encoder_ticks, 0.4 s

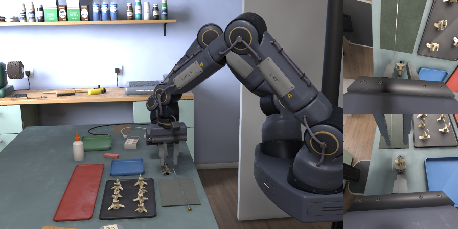R joints -11 47 -30 95 47 60 43, 482 -132 19, -6 63 -78, 100 9 0, 0. L joints -34 50 -6 87 -12 52 -46, 472 -36 58, 0 -6 -100, 99 10 0, 32. Torso joints 456. Base. Camera 535 1173 499, -6 -97 -23, -100 7 -2
1920,2587,1710,3129,2580,2731,2538,0,1659,2614,1975,3036,1908,2644,1521,32,456,0,0,2048

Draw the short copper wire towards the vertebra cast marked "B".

2001,2592,1671,3063,2549,2818,2491,0,1602,2707,1992,2900,1921,2702,1578,32,456,0,0,2048
